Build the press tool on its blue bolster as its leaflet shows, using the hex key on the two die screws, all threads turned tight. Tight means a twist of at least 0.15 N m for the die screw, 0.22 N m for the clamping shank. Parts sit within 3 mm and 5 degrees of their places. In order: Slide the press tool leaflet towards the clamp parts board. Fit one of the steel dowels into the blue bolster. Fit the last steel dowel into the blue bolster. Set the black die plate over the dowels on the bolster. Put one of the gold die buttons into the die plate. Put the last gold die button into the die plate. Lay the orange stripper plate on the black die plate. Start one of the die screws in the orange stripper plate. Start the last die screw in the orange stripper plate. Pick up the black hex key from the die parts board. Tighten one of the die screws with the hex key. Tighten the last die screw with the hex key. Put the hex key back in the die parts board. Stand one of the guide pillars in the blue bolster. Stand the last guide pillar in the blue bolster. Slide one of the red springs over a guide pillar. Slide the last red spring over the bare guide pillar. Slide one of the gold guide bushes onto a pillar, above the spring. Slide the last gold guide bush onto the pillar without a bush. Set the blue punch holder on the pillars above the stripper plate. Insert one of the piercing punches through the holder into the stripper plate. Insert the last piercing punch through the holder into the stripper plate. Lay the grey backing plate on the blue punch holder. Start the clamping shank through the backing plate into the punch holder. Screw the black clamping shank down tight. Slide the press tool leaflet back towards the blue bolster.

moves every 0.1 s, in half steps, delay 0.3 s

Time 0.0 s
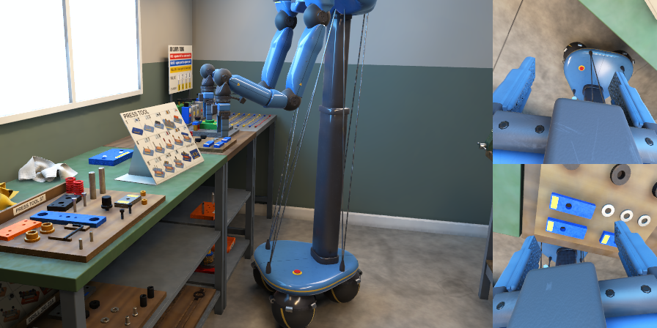C514 R450594845500600500477500597094e523560869 L475594736500600500477500597094e546559763

hold
R495496504497498501500 L506498497499498502500
R487490511494498503500 L517496493497494505500
R474478525489496508500 L536492487494486508500
R457466538483490511460 L556488480490478511500
R443454552478486516460 L571484472488472510500
R434446560476486519460 L580482468488468510500
R431444563476486519500 L584482465487466507500
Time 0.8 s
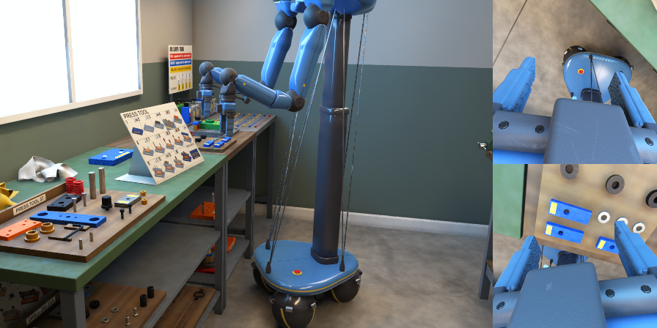C514 R446591848496600494474505596094e522560870 L480593734496600497470502595094e551561764

R431444563477484517460 L586484461488466505500
R431444563479484514466 L587482455489466503500
R431444563479484514500 L586482453490466502500
R433444564480484512500 L587482451490464502500
R433444562479484509500 L586482448491464500500
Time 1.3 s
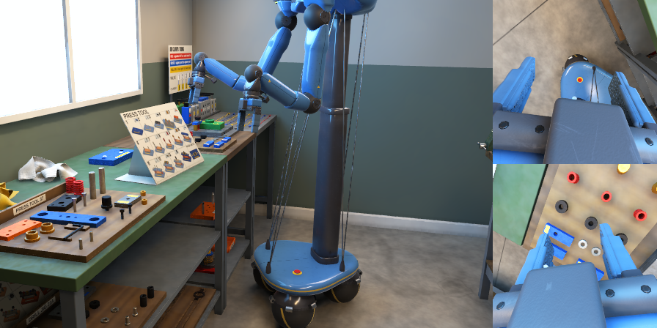C514 R428576865483594470458521588053e512556878 L503589724491598483442508581094e569563771

R435442563479486509500 L585482445489464499500
R434442565478486507500 L586482444491464500500
R439446560478488502500 L587482442491464500500
R447450553480490499500 L588482440491464500500
R461462540484492496500 L591480444493464501500
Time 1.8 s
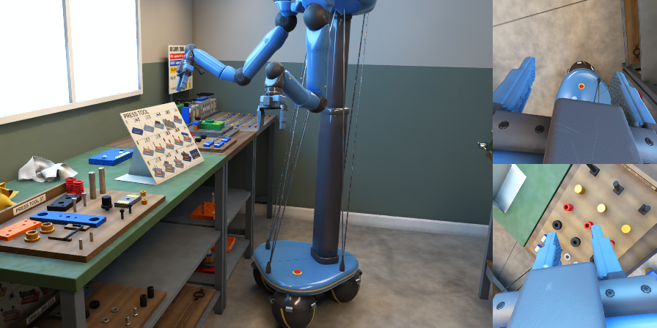C514 R409561883480584449443533575040e494545891 L526583710496596473418513556094e577563777

R475474525489496494500 L593480447495464502500
R486486513496498495500 L598482452495464502500
L601480458494464503500
R500500500500500500500 L603480468495464504500
L606480479495464504500
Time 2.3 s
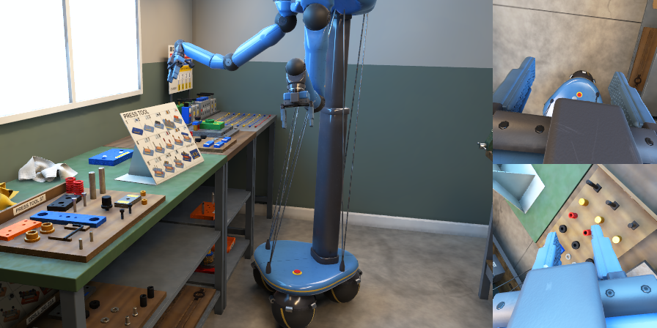C514 R398550895487575435439546565040e479526904 L551578695505594467404513524094e575563778

L605480490495466506500
L604480500494466508500
L599482505493468510500
L590484505492470507500
L569488502493478505500
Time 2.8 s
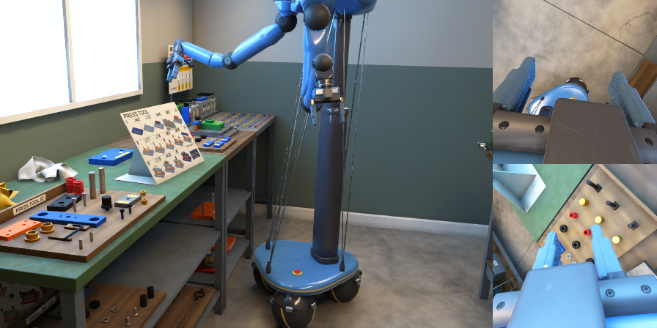C514 R398550895488575435439546564040e477524904 L580573689510593465401508491094e572563775

L544494503495486504500
L522496500499492502500
L507498499
hold
hold
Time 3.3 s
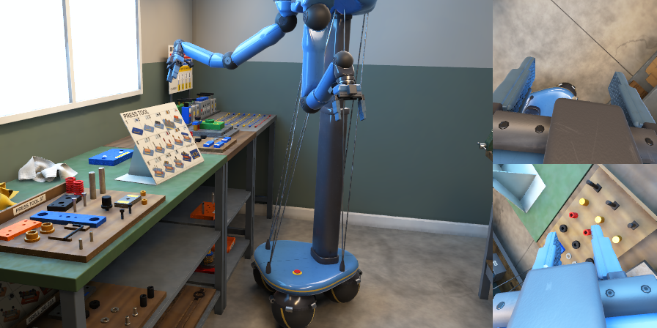C514 R398550895488575435439546564040e477524904 L598570691512592462405500470094e571564774

B500501501
B502507509
R501498498 B506519523
L501504494500500500500 B509531538
L499508484 B511542550
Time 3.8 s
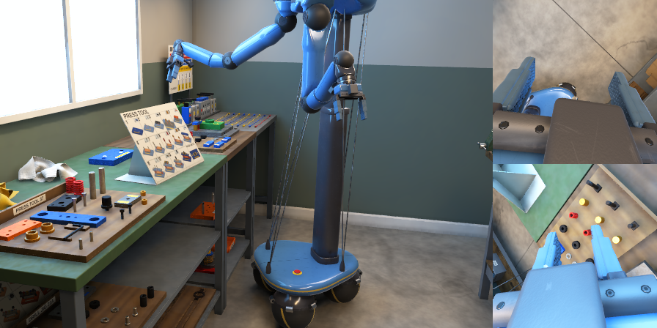C514 R397550894488575435439546564040e477524904 L599569690512592463405500469094e572564773

B513551560
B515557567
B515558570
B513557570
B512554565
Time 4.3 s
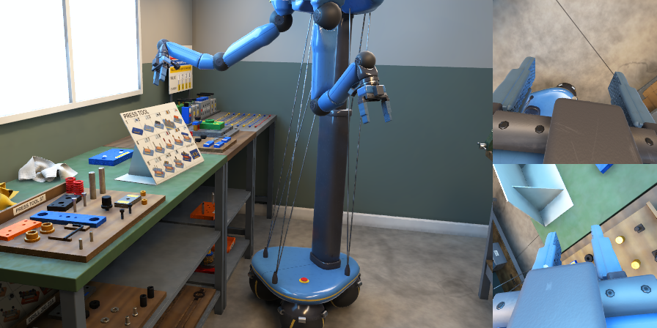C514 R388551838500575434428546552040e467524869 L623569674519592465412500452094e580564754

B512548558
B510539549
B508528536
B505517522
hold
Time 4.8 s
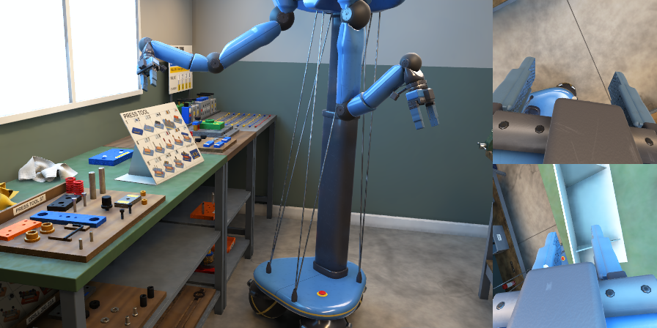C514 R395550760516575436417546533040e462524807 L662570658527592471426500432094e601564725

hold
hold
hold
hold
hold
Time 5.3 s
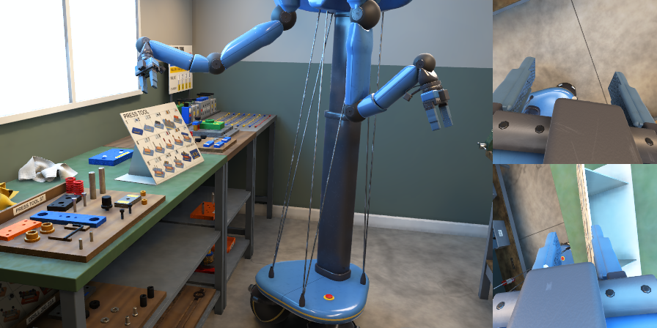C514 R398550744520575437416546528040e464524790 L671570658528592473430500428094e608564718

hold
hold
hold
hold
R500508504
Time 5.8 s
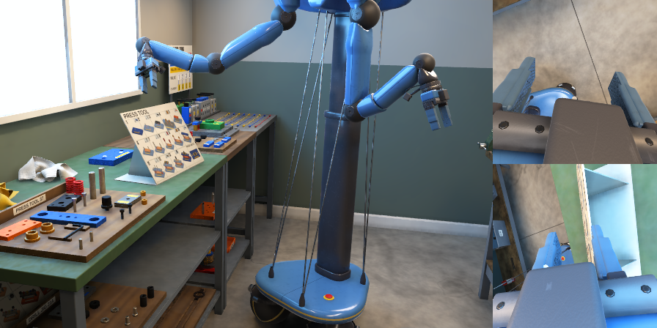C514 R398550743520575437416546528040e464524790 L671570657528592473430500428094e608564718

R502516501501500498500
R503530499502500496500
R502544501501500494500
R501552503501502494500
R499548506502502496500
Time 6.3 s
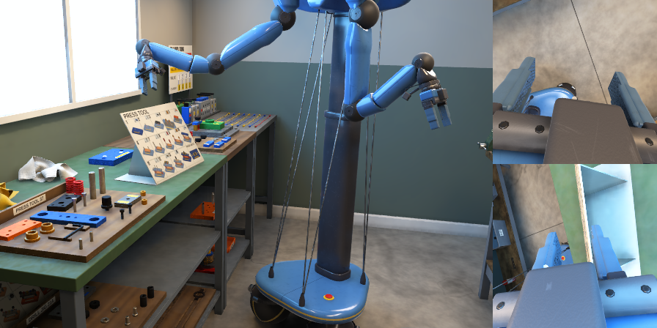C514 R398553745520575437416547528040e464524790 L671569658529592472430500428094e608564718

R501536507502500496500
R503522504
R500508500
hold
hold
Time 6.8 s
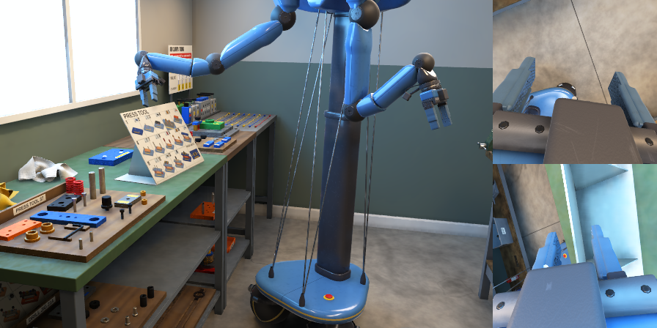C514 R398565746524575438419550529040e464524791 L671569658529592472430500428094e608564718

hold
hold
hold
R505504496
R507510490498502499500
R512520481
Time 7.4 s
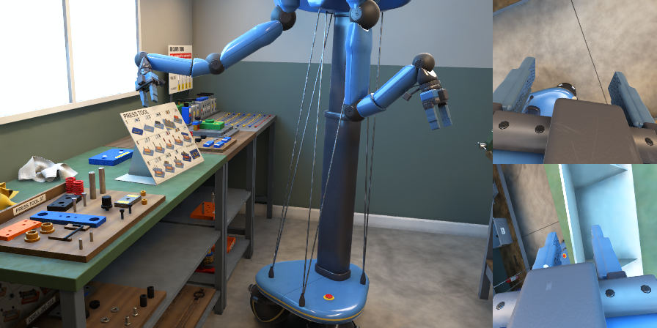C514 R398565746524575438419550529040e464524791 L671570658528592473430500428094e608564718

R514530473
R514534469
R510532472
R507526479
R506516489
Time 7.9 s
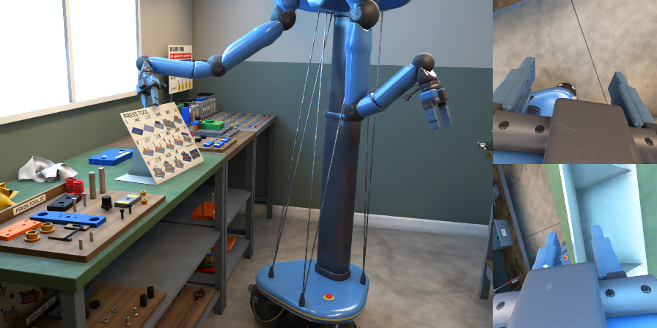C514 R400570742523574437419551530040e466527789 L671569658528592472430500428094e608564718

R503506495
R501500498
hold
R500498500500500500460
R500500500
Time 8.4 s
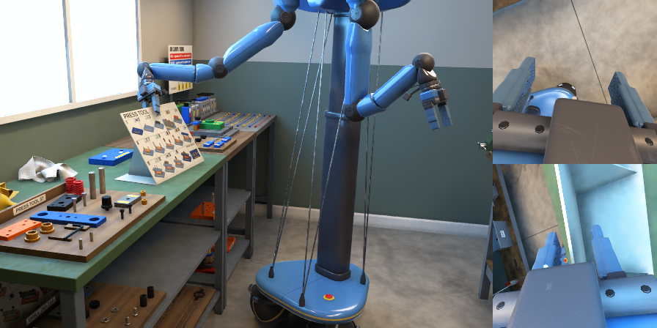C514 R402576737523574437419551530040e467528787 L671569658528592472430500428094e608564718

hold
hold
hold
hold
hold
hold
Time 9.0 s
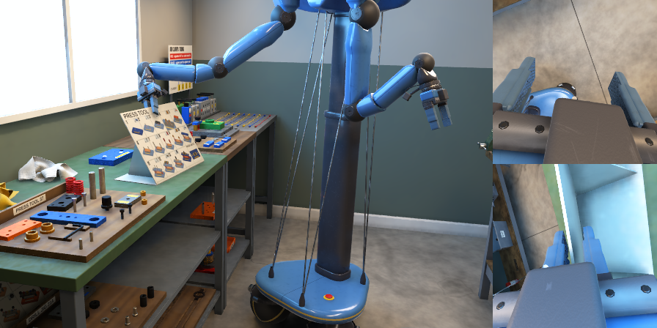C514 R402576737523574437419551530015e467528787 L671569658528592472430500428094e608564718

hold
hold
R503494506501504498500
R507490513501508498500
R515488524500514500500
R524488535498522499500
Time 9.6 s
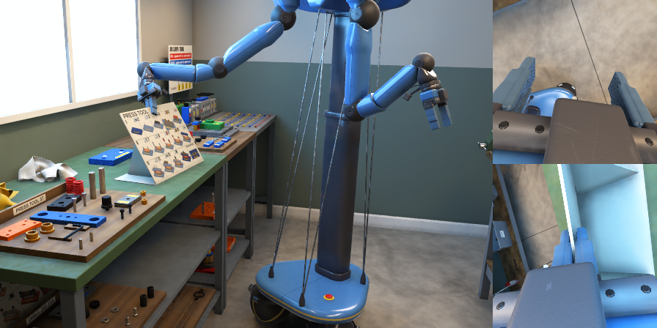C514 R402575737523574437419550530007e467528787 L671570658528592472430500428094e608564718

R531490544498526499500
R534492547498528499500
R533496549498530499500
R529498547498530499500
R528498546499528497500
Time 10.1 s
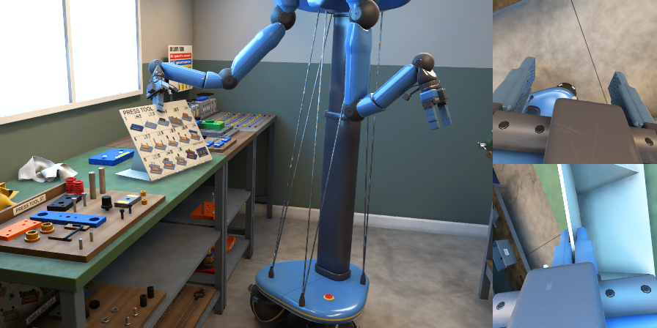C514 R408573745510575435426550546007e478541792 L671569658529592472430500428094e608564718

R527500548499528497500
R527500548500530500500
R526498550500530500500
R526496550498528499500
R525498547498528499500
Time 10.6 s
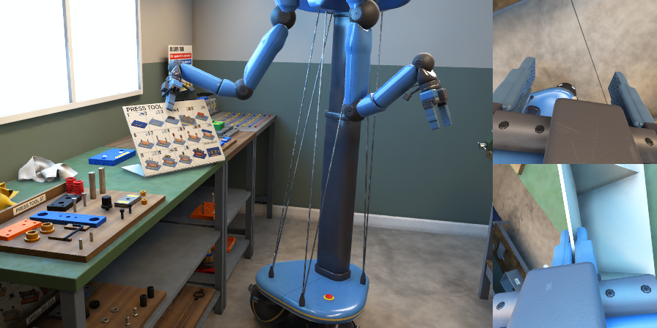C514 R416573759491575434443551565007e495553798 L671569658529592472430500428094e608564718

R522500548498530499500
R520500549498530499500
R521498547501530498500
R519498546501530498500
R518500548498528499500
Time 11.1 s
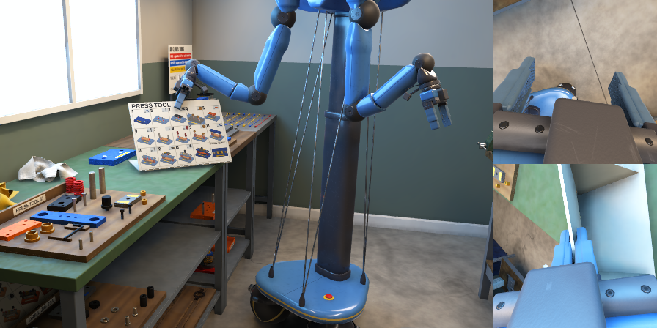C514 R422573772472574439464551578007e511559801 L671569658529592472430500428094e608564718

R518500548498528499500
R516498547500530500500
R514498546500530500500
R513498548498530499500
R512500547498530499500
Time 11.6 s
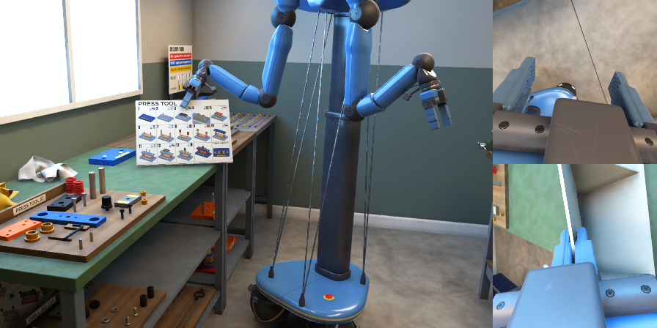C514 R427574786457575450488550586007e523562802 L671569658529592472430500428094e608564718

R510502546500528500500
R509506543500526500500
R504508531500520500500
R502510517498512499533
R503506508
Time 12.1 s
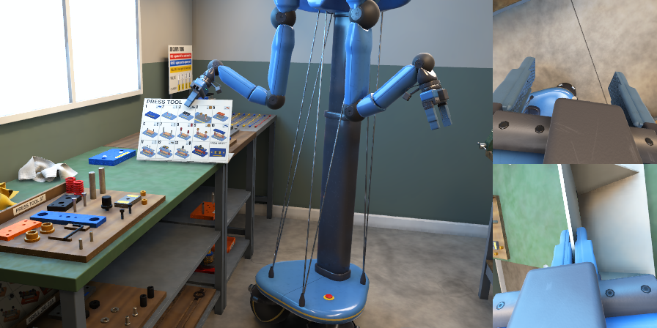C514 R430574799444575465513550586007e532563800 L671569658529592472430500428094e608564718

hold
hold
hold
R500500500500500500500
hold
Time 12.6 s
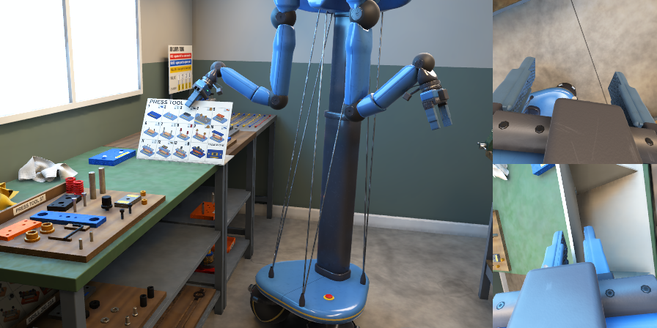C514 R431576802442575468520551584031e535563800 L671570658528592472430500428094e608564718

R501500498
hold
R500500500
hold
hold
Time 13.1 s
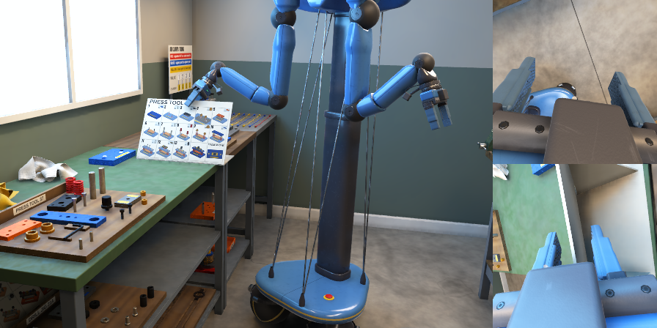C514 R431576802442575468520551584040e535563800 L671570658528592472430500428094e608564718

R507490504
R516478508
R528464515
R537452520
R540440514503498499500
R536436501504492500482
R519442465511484501500
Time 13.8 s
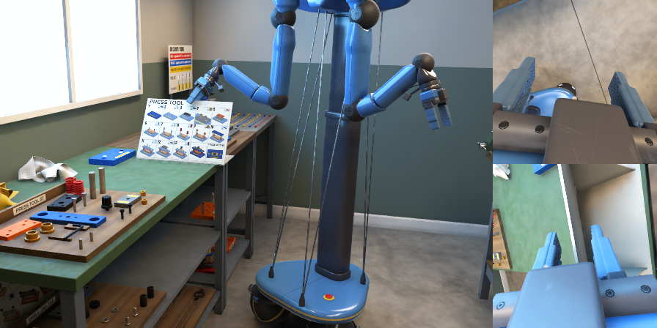C514 R434571804442575469520551584040e536563800 L671569658529592472430500428094e608564718

R501456428515478501500
R492488408516474499500
R491524405516474499500
R494550420513478500500
R498558440508482502500
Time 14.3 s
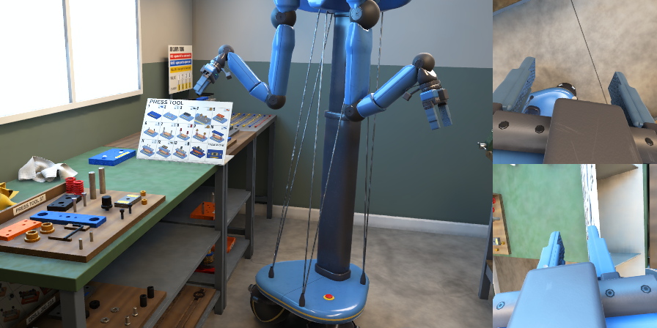C514 R441556798445577469510544589025e532563801 L671569658528592472430500428094e608564718

R499548463504488502500
R500530479502494501500
R499514493
R499504497
hold
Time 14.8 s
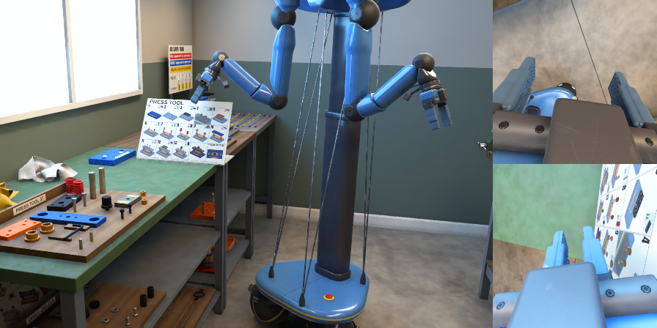C514 R439567779450580467493534594022e536563799 L671570657528592473430500428094e608564718

hold
hold
hold
B501501500
B503502500
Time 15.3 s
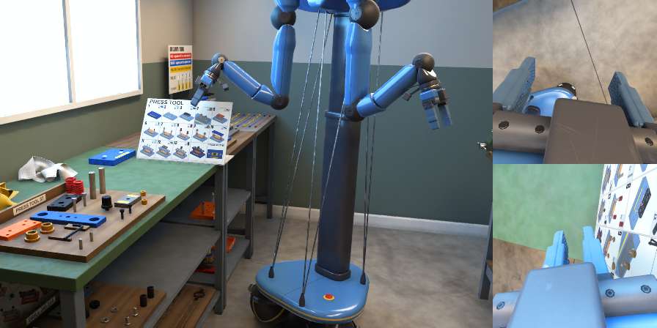C514 R439569777451581467492534594022e537564799 L671570658528592473430500428094e608564718

B506503500
B510504500
B513505500
B516506500
B519507500
B523509500
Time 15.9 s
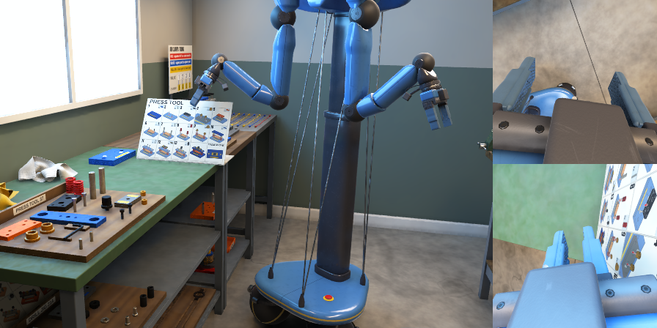C514 R439569775451580467492534594022e536564796 L670569655528592472430500428094e607564716

B525510500
B527511500
B530512501
B532513501
B534514500
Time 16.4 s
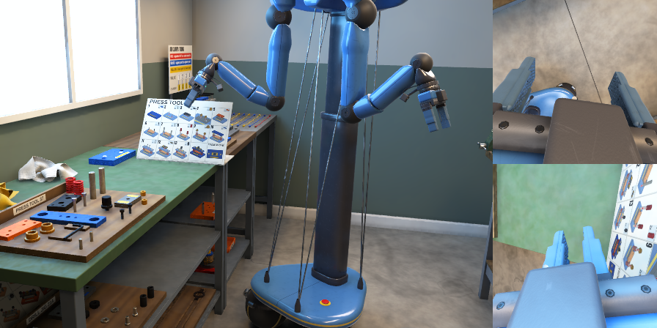C514 R433569765451580467492534594022e530564786 L664569645528592472430500428094e602564705

B536515499
B539515500
B540516500
B541516500
B542517500
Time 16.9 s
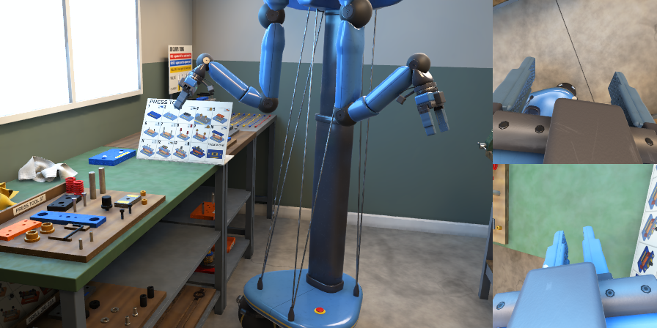C514 R424569747451580467492534594022e521564768 L656569627528592472430500428094e593564687

B543517501
B543518500
B544518500
B544518500
B544517500
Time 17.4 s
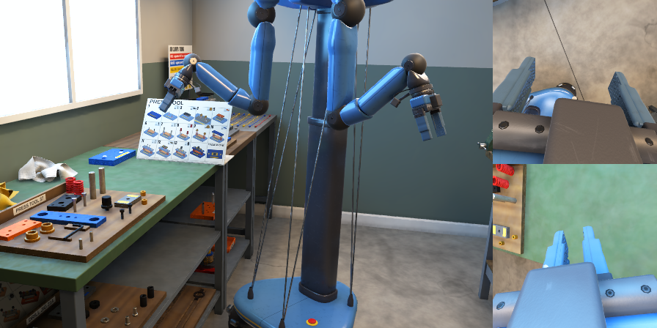C514 R412569724451581467492534594022e510564746 L644569605529592473430500428094e581564665

B543517500
B543517500
B542517500
B541517500
B539516500
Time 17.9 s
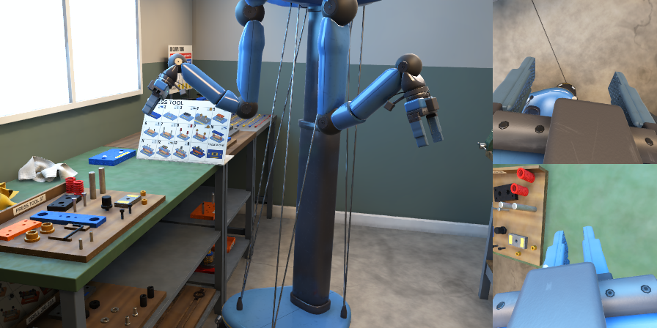C514 R400569701451581467492534594022e498564723 L632570581529592473430500428094e569564642

B538515500
B536514500
B534514500
B532513500
B530512500
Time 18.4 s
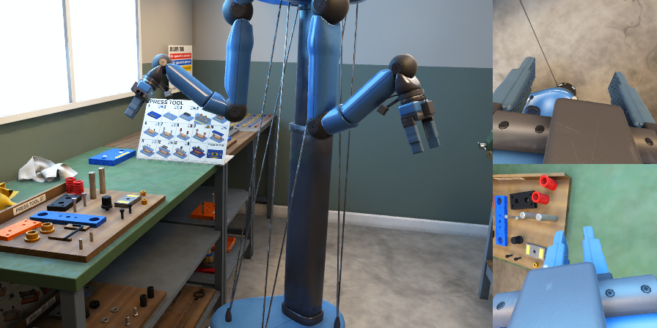C514 R390569679451581467492534594022e487564701 L621570560529592473430500428094e558564621

B527511500
B524510500
B521508501
B519507501
B516506500
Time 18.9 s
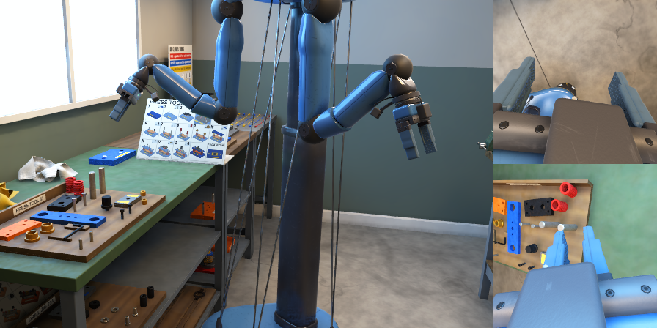C514 R381569663451581467492534594022e478564684 L613570543529592473430500428094e550564604

B512505499
B509504500
B506503500
hold
hold
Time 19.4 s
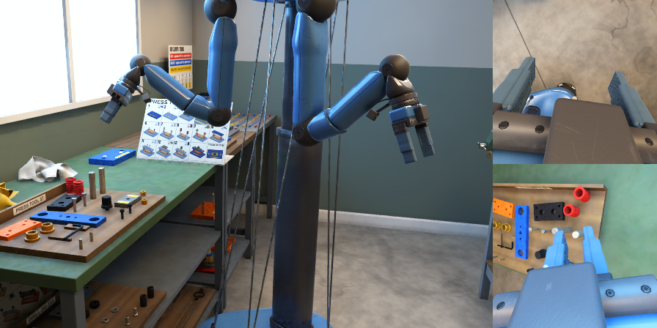C514 R376569653451581467492534594022e473564675 L608570534529592473430500428094e545564595

hold
hold
hold
hold
hold
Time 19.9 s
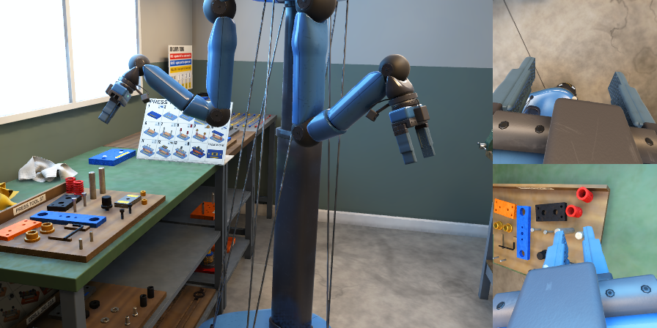C514 R376569652451581467492534594022e473564673 L608570533529592473430500428094e545564593

R500506500 L500506500
R502518501e500518500 L502518501e500518500
R502532501e498536499 L502532501e504536497
R500542500e500544500 L499542502e500544500
R498550499e504542500 L498550499e495542506
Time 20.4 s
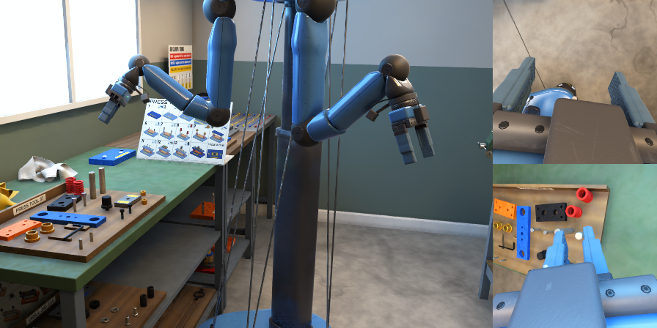C514 R375570652451581467492534594022e473564674 L607570532529592473430500428094e544564593

R500552500e506542501 L498550499e495540506
R500544500e502540501 L500544500e499540502
R500538500e500540500 L502538501e501540498
R500536500e498540499 L502536501e501540498
R502538501e500540500 L500538500e500540500
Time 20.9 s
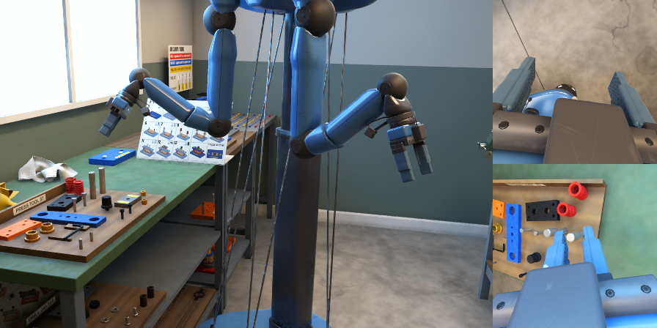C514 R376582652451581467492534594022e474574674 L607582533528592473430500428094e544574594

R500538500e500540500 L500538500e500540500
R500538500e498540499 L500538500e501540498
R500536500e497540501 L500536500e501540498
R500530500e494540499 L500530500e505540496
R500516500e493528501 L500516500e505530494
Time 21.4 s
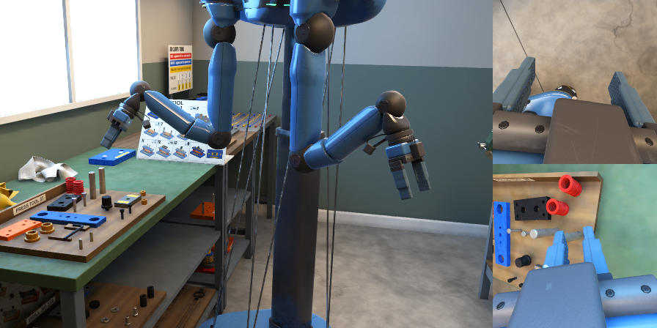C514 R376593652451581467492534594022e474585674 L607593533529592473430500428094e544585594

hold
hold
hold
hold
hold
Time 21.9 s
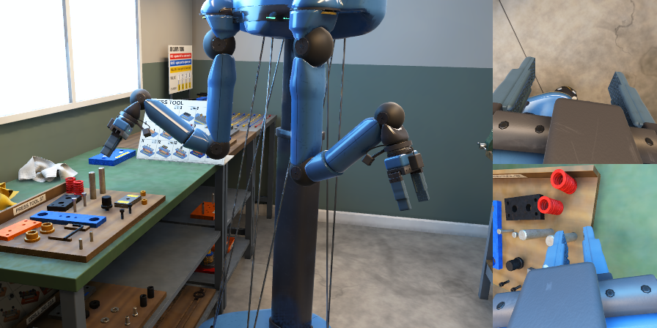C514 R376599652451581467492534594022e473594673 L607599533529592472430500428094e545594593

R500492496
R503482486502498501500
R507478461504492500500
R510480433507486499500
R513488414511480501500
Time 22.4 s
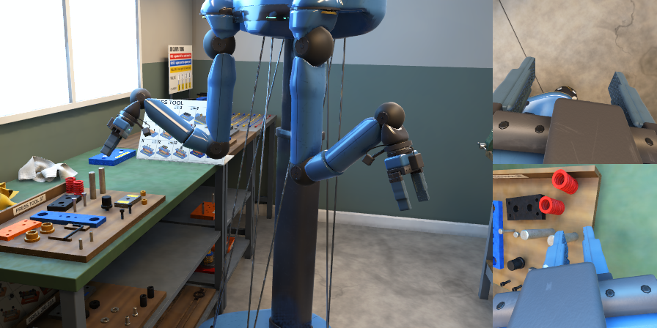C514 R376598651451581467492533594022e472593673 L607599533529592473430500428094e545593593

R515498402511478501500
R516504396511478501500
R516502396511478501500
R515504397509476500500
R515504397509476500500
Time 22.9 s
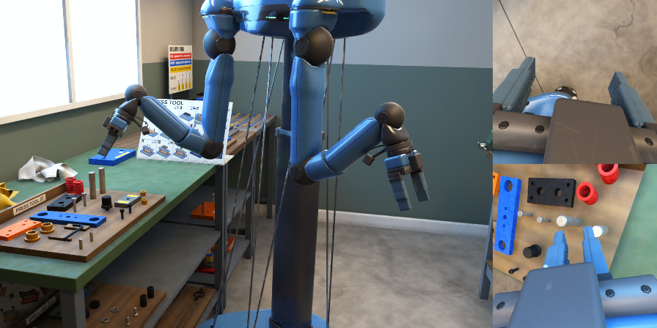C514 R379595630455583467477525594022e467593671 L607599533529592473430500428094e545593593

R516504396509476500500
R516504396508476502500
R516504396508476502500
R515502397508478502500
R515502397506478501500
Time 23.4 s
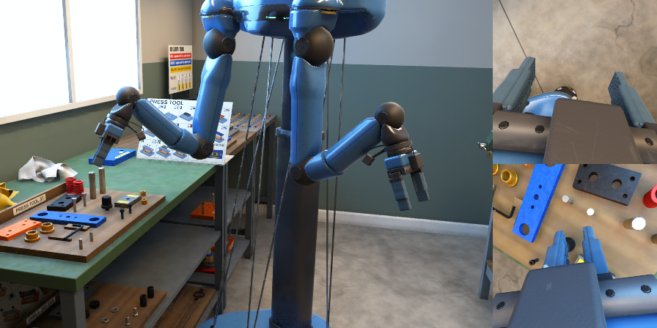C514 R383596601462586466456516589022e458591662 L607599533529592473430500428094e545593593

R518504397506476501500
R517504398506476501500
R515502397506476501500
R515502397506476501500
R515504397506476501500
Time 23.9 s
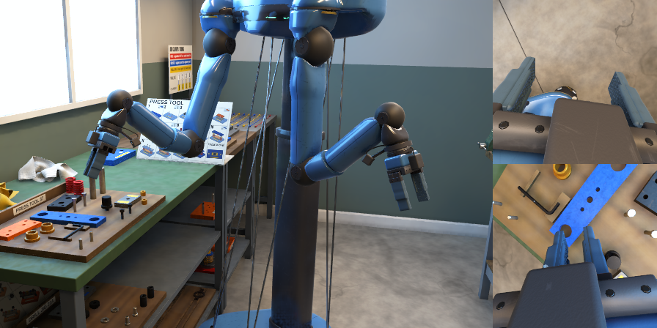C514 R388597572469588465438508578022e451586647 L607599533529592473430500428094e545593593

R515504397506476501500
R516504396504476502500 L500500500
R515510397504476502500
R514520404504476502500
R510536424504480502500
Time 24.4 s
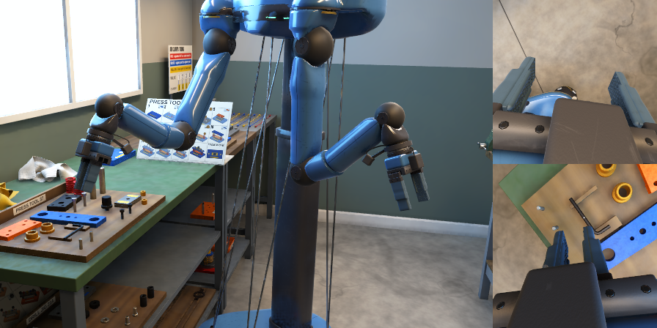C514 R392598543476590465422503562022e446576629 L607599533529592473430500428094e545593593

R506550445502486501500
R501544471
R499530493
R497514501
R499504502
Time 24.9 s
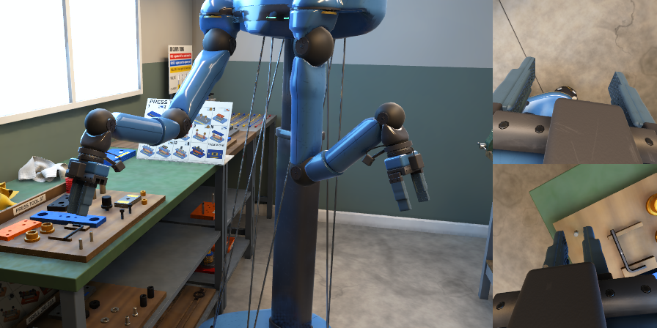C514 R396607522481592465412500547022e443564614 L607600532529592473430500428094e545593593

hold
hold
R500506500
R500516500
R501530503
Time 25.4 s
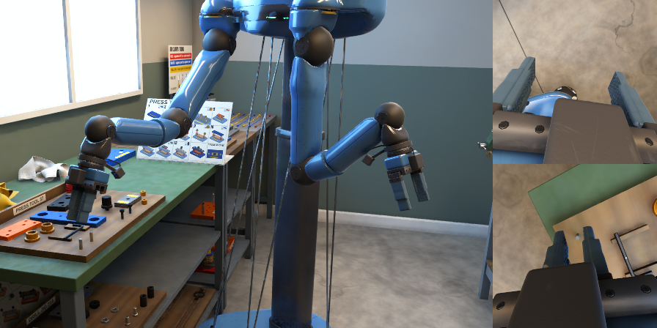C514 R396610521481591464412500547022e444563613 L607599533529592473430500428094e545593593

R501540503
R502546501
R502544501
R502532501
R500520500
